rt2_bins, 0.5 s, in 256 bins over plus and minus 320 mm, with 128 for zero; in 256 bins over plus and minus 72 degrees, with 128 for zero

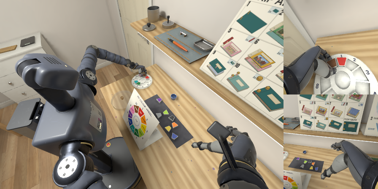R 527 -257 526, -8 57 -82, 99 15 0, 96, tips 15 -12 123, 21 106 124, 4 106 125, -13 107 122, -28 104 102. L 461 592 30, 23 -33 -91, -80 -60 2, 18, tips 16 -24 124, 15 -69 125, 6 -45 63, -10 -43 56, -22 -42 51. Camera 331 -354 915, 5 63 -78, 98 -20 -10

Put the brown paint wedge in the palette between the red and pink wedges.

0 128 128 128 128 128 128 0 128 128 128 128 128 128 128 128 128 128 128 128 128 128 128 128 128 129 128 128 128 182 128 134 129 128 122 129 128 128 129 128 128 129 128 128 128
